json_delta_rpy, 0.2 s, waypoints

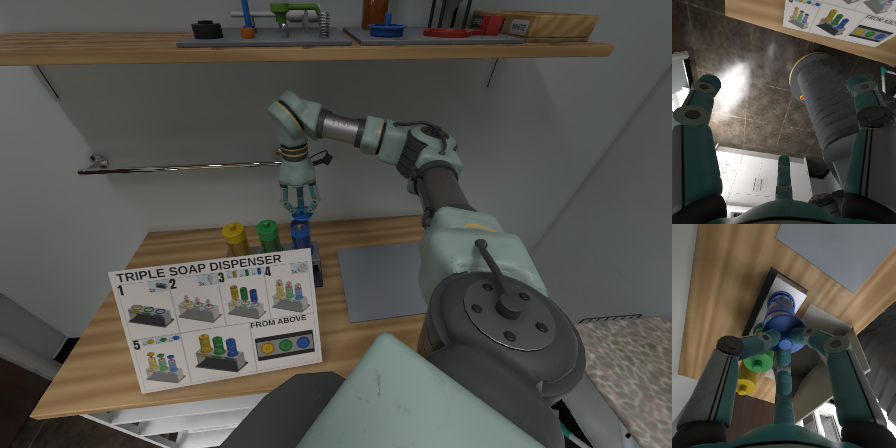R 498 -414 274, 0 0 -100, -73 68 0, 11, tips 0 -13 146, 14 8 146, -11 6 146. L 430 142 483, 0 0 -100, 0 -100 0, 142, tips 0 82 147, 71 -41 147, -71 -41 147. Base. Head -50 41. Camera 82 -65 693, 48 -57 -66, -76 -65 0

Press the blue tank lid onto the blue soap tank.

{"right": {"position": {"x": 9.0, "y": 6.8, "z": -12.0}, "rotation": {"roll": 0.0, "pitch": -0.2, "yaw": 0.0}, "grip": 0.00, "thumb": {"thumb_x": 0.0, "thumb_y": 18.7, "thumb_z": -10.8}, "index": {"index_x": -25.7, "index_y": -15.0, "index_z": -17.9}, "middle": {"middle_x": 23.9, "middle_y": -12.9, "middle_z": -16.9}}, "left": {"position": {"x": -0.3, "y": -0.3, "z": 0.1}, "rotation": {"roll": -0.1, "pitch": 0.0, "yaw": 0.0}}, "base": {"forward": -0.1, "left": -0.1, "turn_left": 0.0}, "head": {"pan": 0.1, "tilt": 0.0}}
